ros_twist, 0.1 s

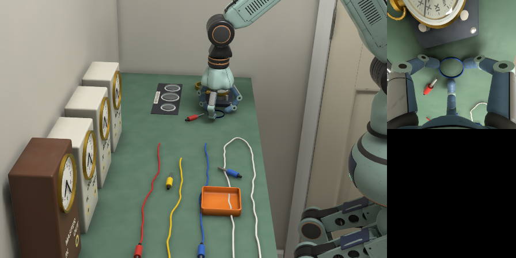R 443 128 4, 0 0 -100, -87 50 0, 49, tips 0 -34 136, 29 16 134, -27 15 133. Base. Camera 138 1488 678, 23 -86 -46, -96 -28 3

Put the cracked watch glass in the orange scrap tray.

twist: {linear: {x: 0.000, y: 0.000, z: 0.043}, angular: {x: 0.00, y: 0.00, z: 0.00}}
gripper: {position: 0.051}
thumb: {thumb_x: 0.000, thumb_y: 0.000, thumb_z: 0.000}
index: {index_x: 0.000, index_y: 0.000, index_z: 0.000}
middle: {middle_x: 0.000, middle_y: 0.000, middle_z: 0.000}
cmd_vel: {linear: {x: 0.000, y: 0.000}, angular: {z: 0.00}}
